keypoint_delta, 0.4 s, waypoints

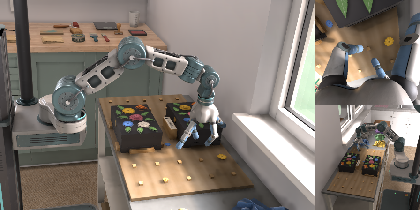R 226 729 1309, 4 100 5, 64 1 -77, 40, tips 0 -30 158, 124 0 138, 0 29 158, -124 0 138. Base. Camera 837, 3 42 91, 100 -7 0

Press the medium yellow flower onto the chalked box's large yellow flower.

R565544481490502490534494536t500499500i500500500m500500500r500500499 B500500500
